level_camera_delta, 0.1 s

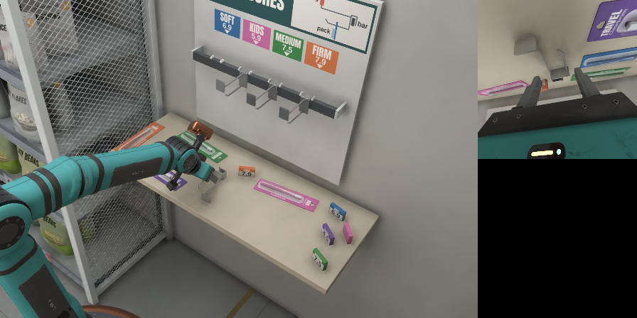R -69 1048 1138, 31 81 50, -85 -1 53, 64. Camera 1111, 2 65 76, 100 -4 0

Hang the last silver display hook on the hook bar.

R501507501
